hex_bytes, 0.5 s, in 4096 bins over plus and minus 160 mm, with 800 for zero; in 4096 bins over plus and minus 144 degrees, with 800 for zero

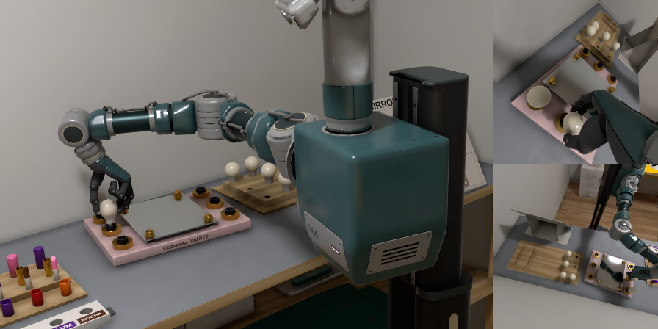R -375 580 1447, -21 97 -13, 81 24 53, 39, tips 16 19 125, 25 73 126, 5 72 126, -10 43 56, -22 42 51. Base. Camera 677, -2 32 95, 100 7 0

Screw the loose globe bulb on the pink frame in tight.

80D7FC80B8017695B463D7F27858037F689B80580C89B7F88027DF8548077E4843800800800
